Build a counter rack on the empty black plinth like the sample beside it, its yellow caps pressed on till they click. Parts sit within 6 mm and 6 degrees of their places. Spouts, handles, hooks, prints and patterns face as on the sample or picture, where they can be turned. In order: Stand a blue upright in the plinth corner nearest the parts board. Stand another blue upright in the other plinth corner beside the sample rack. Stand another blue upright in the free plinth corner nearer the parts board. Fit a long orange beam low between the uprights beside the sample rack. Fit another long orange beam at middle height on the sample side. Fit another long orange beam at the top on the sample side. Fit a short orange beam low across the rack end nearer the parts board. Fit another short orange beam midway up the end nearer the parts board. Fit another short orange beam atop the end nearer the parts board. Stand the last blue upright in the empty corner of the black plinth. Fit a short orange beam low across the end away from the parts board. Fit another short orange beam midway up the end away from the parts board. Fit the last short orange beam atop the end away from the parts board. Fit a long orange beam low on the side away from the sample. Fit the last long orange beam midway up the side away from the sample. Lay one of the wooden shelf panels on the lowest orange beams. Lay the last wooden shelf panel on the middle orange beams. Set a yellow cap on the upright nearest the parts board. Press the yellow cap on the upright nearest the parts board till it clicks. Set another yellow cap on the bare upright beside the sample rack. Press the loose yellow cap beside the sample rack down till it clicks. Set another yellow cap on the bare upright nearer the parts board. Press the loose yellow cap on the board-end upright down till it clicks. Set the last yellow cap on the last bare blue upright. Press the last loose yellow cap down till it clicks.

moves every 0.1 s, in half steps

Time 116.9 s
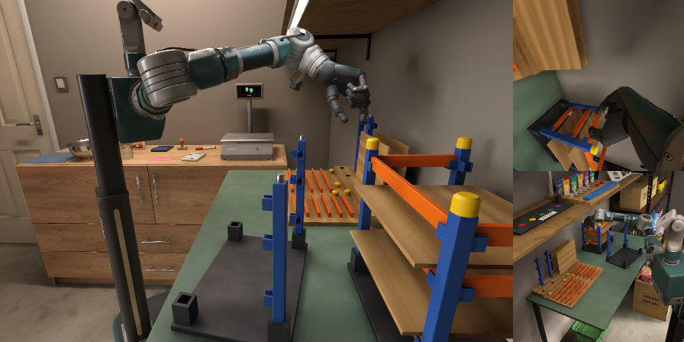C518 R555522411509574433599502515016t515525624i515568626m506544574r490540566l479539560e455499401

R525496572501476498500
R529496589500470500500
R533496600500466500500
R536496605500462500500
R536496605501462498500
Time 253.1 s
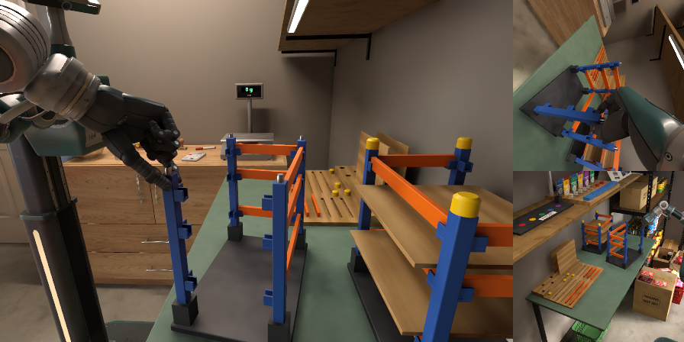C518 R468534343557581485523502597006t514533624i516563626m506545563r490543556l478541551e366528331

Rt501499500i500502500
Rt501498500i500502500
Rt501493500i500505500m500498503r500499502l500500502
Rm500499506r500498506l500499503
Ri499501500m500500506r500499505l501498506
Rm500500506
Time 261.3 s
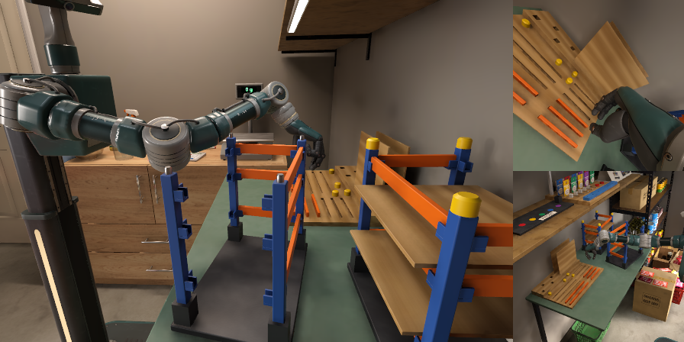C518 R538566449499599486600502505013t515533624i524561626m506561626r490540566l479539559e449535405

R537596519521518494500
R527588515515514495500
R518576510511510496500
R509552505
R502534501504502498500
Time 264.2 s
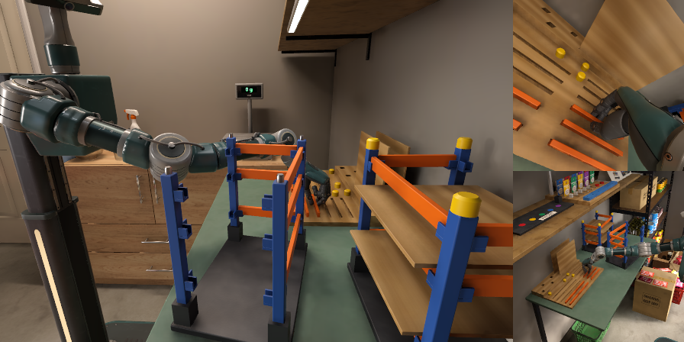C518 R545595453501600499600499494003t515537625i524555626m506555625r490540565l479539558e446545415

Rt502520492m499491495r500500497l501500497
Rr500500497
Rr500500497l501501498
Rr500500497l500500498
hold
Rr500501497l500500498
hold
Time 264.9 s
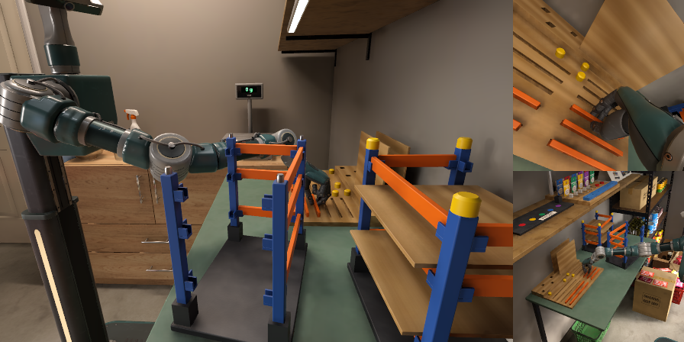C518 R545595453501600499600499494002t515537624i525554626m506555625r490540559l479540553e446545415

R496498502
Ri496488495r500501499l500501499
hold
R496498502
Rr499501499l500501499
R496496502
R496486502
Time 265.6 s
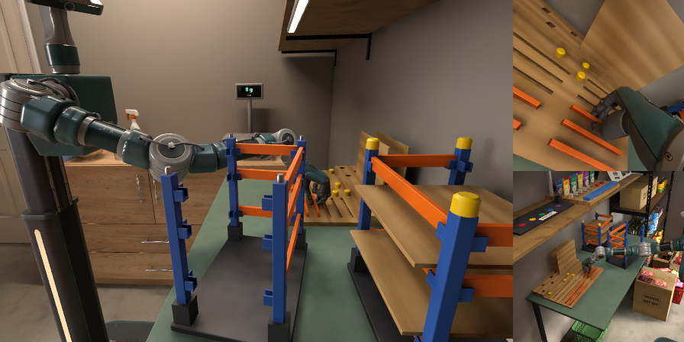C518 R544595453501600499600499494002t515537624i525554626m506555625r490542556l478542551e446546415

R496472502
R494450500e508478491
R491432498497500500500e510470485
R482418493496500502500
R471414491496498502500
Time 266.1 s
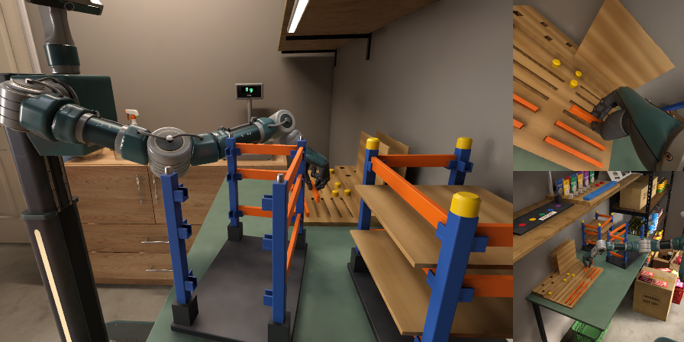C518 R542579452501600497600499494002t515537624i524554626m506555625r490542556l478542551e447541410

R462408486493498502500
R458406485492498503500
R455402482492500503500
R452402476492498503500
R449402467492496503500
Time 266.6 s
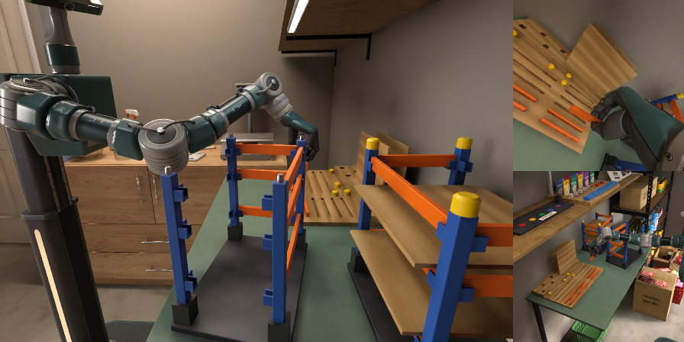C518 R531555446499600491600501496002t515537624i524554626m506555625r490542556l478542551e448535401

R447408454492494503500e499462452
R448416444492492503500
R449422434495488503500t504520492m500492496r500501500
R451430425496486505500
R452436418496484505500
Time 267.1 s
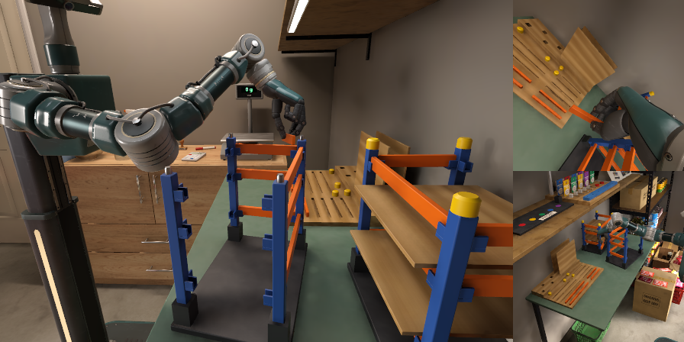C518 R519534429498599486600503505002t515537624i524554626m507555625r490543556l478542551e446528386

R451442413496484505500
R453448411497484503500
R452452408497482503500
R455458405497482503500
R456460404497480503500
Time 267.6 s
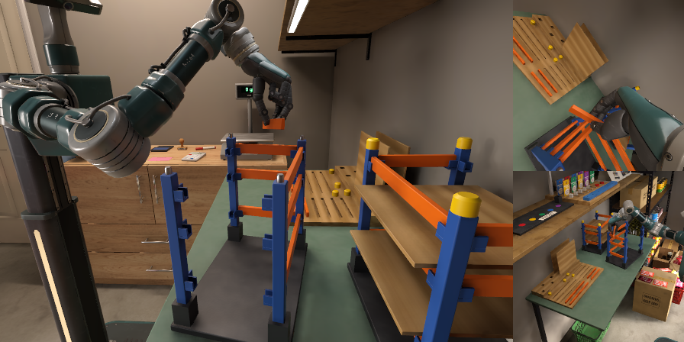C518 R507522405498599484598505521002t516537624i525554626m507555625r490543556l478542551e437525368

R456464404497480503500e453488435
R455468403497480503500e450488438
R453470401497480503500e446488440
R453474401496478502500e445490444
R453476401497476500500e433482439
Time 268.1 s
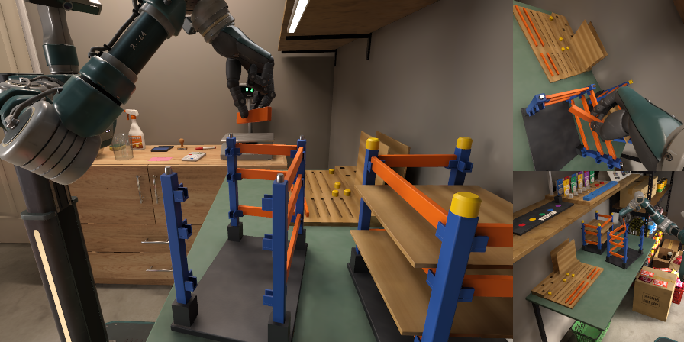C518 R496515379500598481592508539002t516537624i525554626m507555625r490543556l478542551e424522352

R453480401497476500500e432482444
R453482398496476502500e437484453
R453490398496476502500
R455492400496476502500
R453502398496474499500
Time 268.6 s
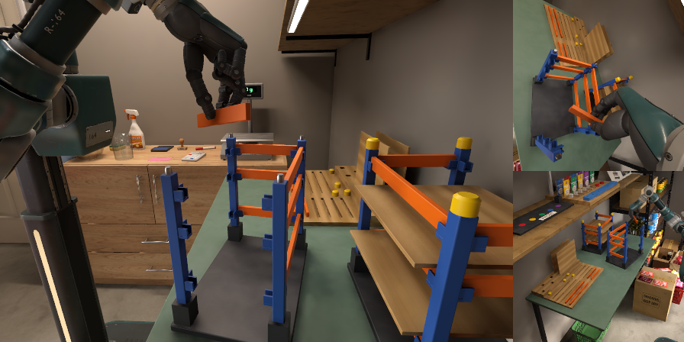C518 R484512352504598480581509558002t516537624i525554626m507555625r490543556l478542551e409518341

R455510400496470499500
R459528401497468503500
R467546410498466506500
R478570428499464507500
R488586447501464508500
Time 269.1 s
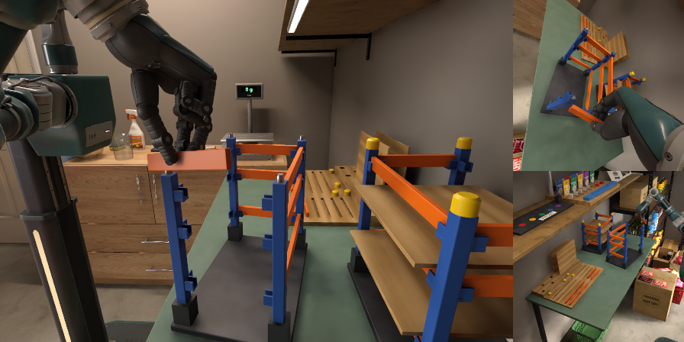C518 R476524329507598481560511580002t516537624i525554626m507555625r490543556l478542551e399519336

R499600470501468511500
R508608491501470514500
R515610505501474514500
R516606512501476514500
R517600517499480513500
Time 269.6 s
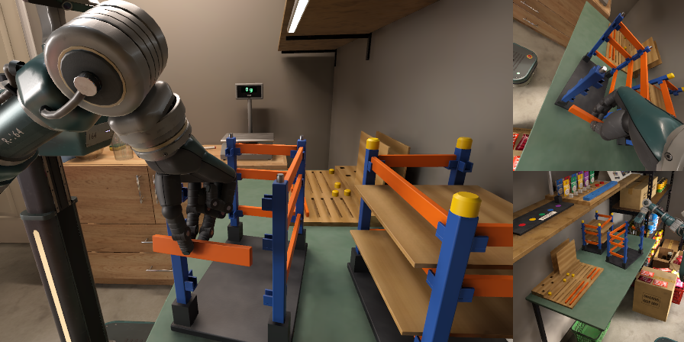C518 R478549327501599484539515591002t516537624i525554626m507555625r490543556l478542551e402527339

R517592523499480510500
R516580527501484508500
R512564529499488507500
R509540526499492504500e515508510
R506518524
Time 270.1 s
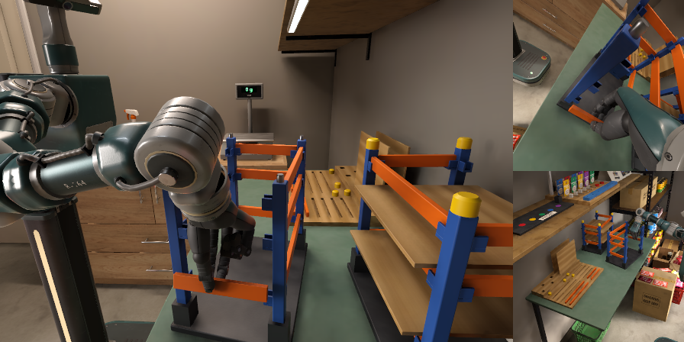C518 R483568333495598483525517595002t515537624i525554626m507555625r490543556l478542551e408533343

R501504514
hold
hold
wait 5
R499498507501504498500t505520492
R499498513504506495500
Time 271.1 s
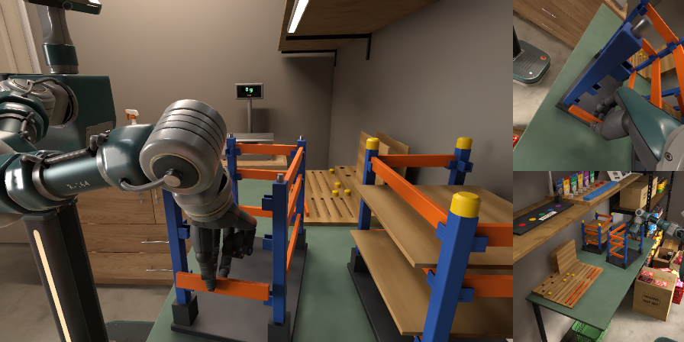C518 R483569334495599484526517595002t516537624i525554626m507555625r490543556l478542551e408533343

R502502523505506497500
R505506528504506498500
R505510525
R503510515
R499506513
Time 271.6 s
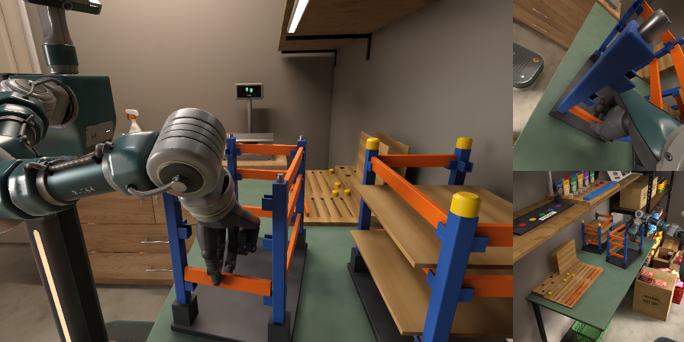C518 R485571339496599487530514594002t516537624i525554626m507555625r490543556l478542551e406535343

R500506516501500498500
R498506509510500495500
R497506497519500493500
R494510492524500494500
R495510493521500494500
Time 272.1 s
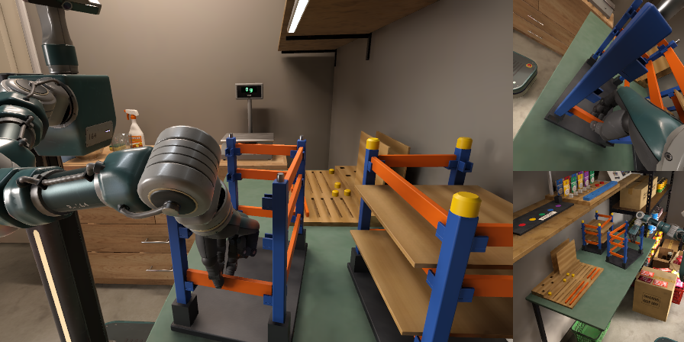C518 R485573340500600498530502595002t516537624i525554626m507555625r490543556l478542551e406537343

R495506496514500496500
hold
hold
hold
hold
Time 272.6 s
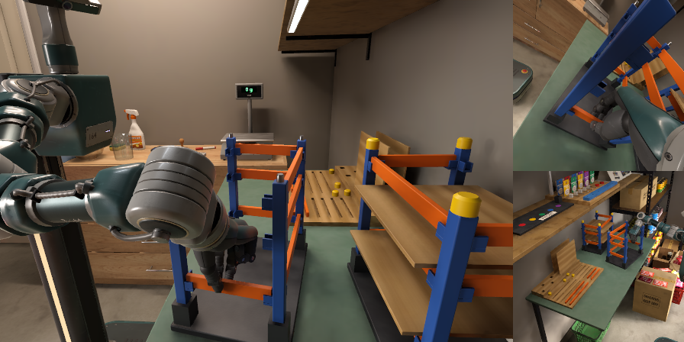C518 R485574339501600504530496595002t516537624i525554626m507555625r490543556l478542551e406538343

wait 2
Rt502510497i498494498m499495498
Rt501500500i500499500m500499500
Rt500499500i500501500m500501500
Rt500499500i500502500m500502500
Rt500499499m500502499
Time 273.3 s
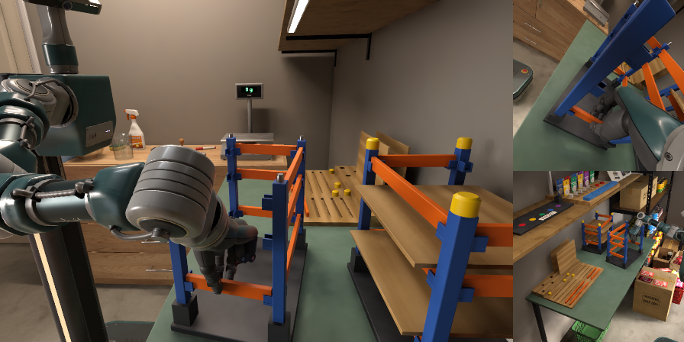C518 R485574339501600504530496595007t516535625i525556626m507557626r490543556l478542551e406538343

Rt500498500i500503500m500503500
Rt500497500i500503500m500503500
Rt500498500i500505499m500503500r500499502l500499502
Rt499500500i499503499r500497504l500499503
Rm499501500r500498506l501498506
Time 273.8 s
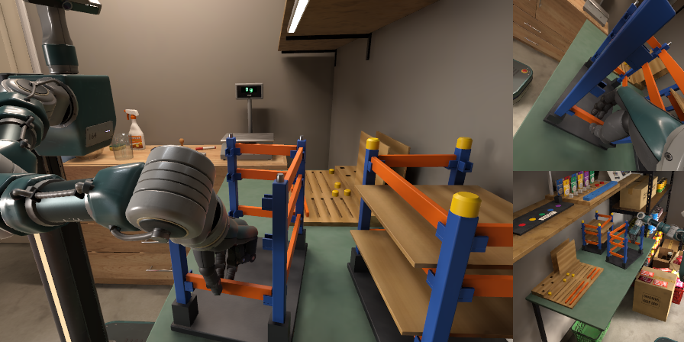C518 R485574339501600504530496595013t516532624i524560625m507561625r490542557l478541552e406538343

Rr500499503l500499504
Rr500500502l500500503
Rr500500502l500500502
hold
Rr500500502
R497492503r500500502l501500501
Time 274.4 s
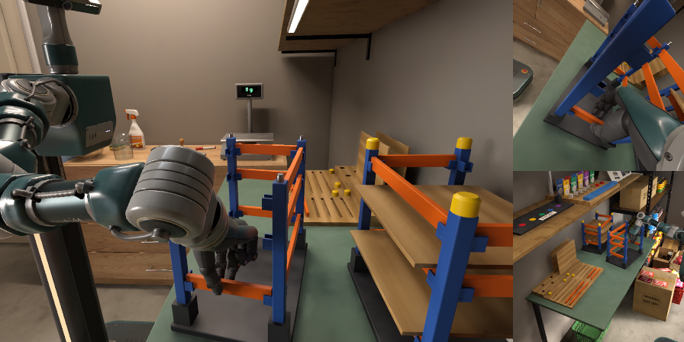C518 R485574339501600504530496595013t515533624i524561625m506561625r490540564l478540558e406538343

R497482503r500500502
R495468496
R492458485r500500501l500499501
R488460474
R485470466
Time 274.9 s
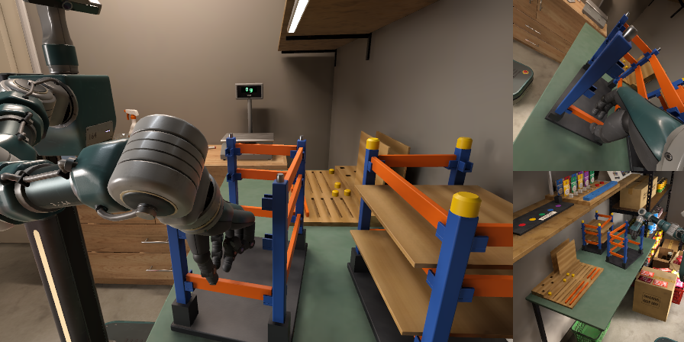C518 R484567336502600504530496595013t515533624i524561625m506561625r490540566l479539559e407534343

R484474476498504499500
R483466501498508499500
R492450533498512499500
R508434555498516499500
R526422565500518497500
